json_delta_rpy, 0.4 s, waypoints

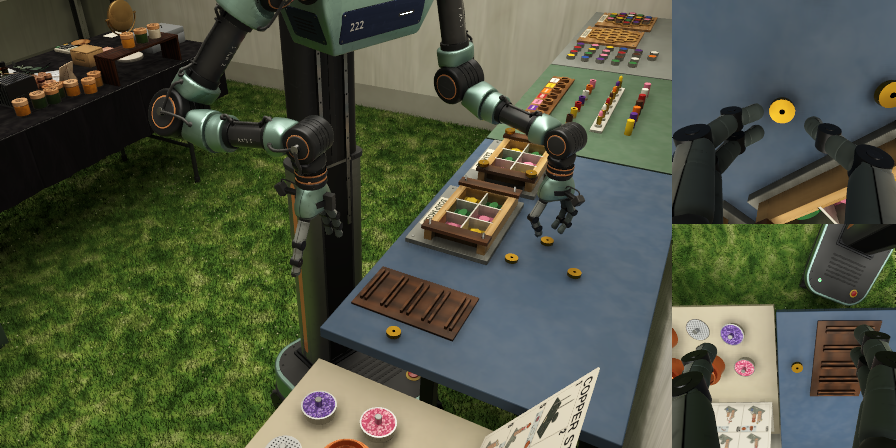R 269 -310 192, 0 0 -100, -38 92 0, 126, tips 0 -75 146, 12 74 147, -12 74 147. L 416 282 49, 0 0 -100, -31 -95 0, 38, tips 0 28 146, 12 -27 146, -12 -27 147. Base. Camera 1067 -865 881, -67 51 -55, 62 78 -4

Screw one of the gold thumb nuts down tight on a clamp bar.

{"right": {"position": {"x": 0.5, "y": 0.0, "z": -0.1}, "rotation": {"roll": -0.1, "pitch": 0.0, "yaw": 0.0}, "middle": {"middle_x": 0.0, "middle_y": -0.1, "middle_z": 0.0}}, "left": {"position": {"x": 0.2, "y": 0.3, "z": -18.1}, "rotation": {"roll": 0.0, "pitch": 0.1, "yaw": 0.5}, "grip": 0.31, "thumb": {"thumb_x": 0.0, "thumb_y": -0.3, "thumb_z": -0.3}, "index": {"index_x": 0.0, "index_y": -0.4, "index_z": 0.1}, "middle": {"middle_x": 0.0, "middle_y": -0.5, "middle_z": -0.4}}, "base": {"forward": 0.1, "left": -0.2, "turn_left": 0.0}}
